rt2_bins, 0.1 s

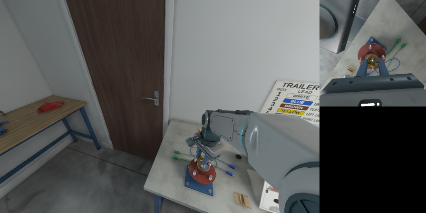R 345 -7 190, 0 1 -100, 87 50 1, 29. Base. Camera 13 157 668, 85 7 -53, 8 -100 0

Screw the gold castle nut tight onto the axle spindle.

0 129 124 125 128 128 142 254 128 128 128
